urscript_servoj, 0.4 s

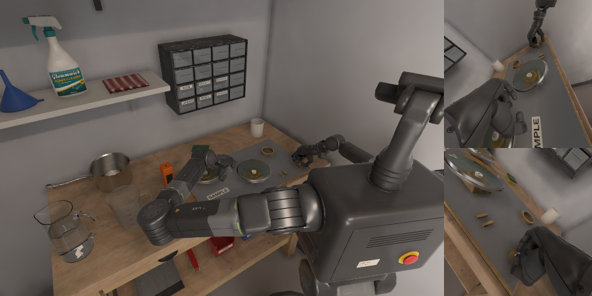R joints 45 29 -45 80 60 -54 -17, 572 -118 22, 9 10 -99, 69 71 14, 5, tips 17 33 107, 18 61 108, 6 44 75, -10 40 66, -21 39 60. L joints 36 69 -42 108 86 -46 -19, 454 275 104, 12 -13 -98, -70 69 -18, 16, tips 17 -25 106, 17 -69 108, 6 -43 74, -10 -40 66, -21 -39 60. Torso joints 365. Base. Camera -356 409 836, 81 -11 -58, -14 -99 -1
servoj([0.7782, 0.5054, -0.7897, 1.3903, 1.0525, -0.9409, -0.2944]) # right
rq_move(242) # right
set_thumb([0.017, 0.033, 0.107]) # right
set_index([0.018, 0.061, 0.108]) # right
set_middle([0.006, 0.044, 0.075]) # right
set_ring([-0.010, 0.040, 0.066]) # right
set_little([-0.021, 0.039, 0.060]) # right
servoj([0.6263, 1.2035, -0.7356, 1.8937, 1.5023, -0.7950, -0.3271]) # left
rq_move(212) # left
set_thumb([0.017, -0.025, 0.106]) # left
set_index([0.017, -0.069, 0.108]) # left
set_middle([0.006, -0.043, 0.074]) # left
set_ring([-0.010, -0.040, 0.066]) # left
set_little([-0.021, -0.039, 0.060]) # left
set_torso([0.365])
set_base([0.000, 0.000, 0.0000])

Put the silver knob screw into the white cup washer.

rq_move(255) # right
set_thumb([0.017, 0.038, 0.107]) # right
set_index([0.018, 0.055, 0.108]) # right
set_middle([0.007, 0.044, 0.074]) # right
set_middle([0.006, -0.044, 0.074]) # left
set_ring([-0.010, -0.040, 0.065]) # left
set_little([-0.021, -0.039, 0.059]) # left
set_base([0.000, 0.000, -0.0004])
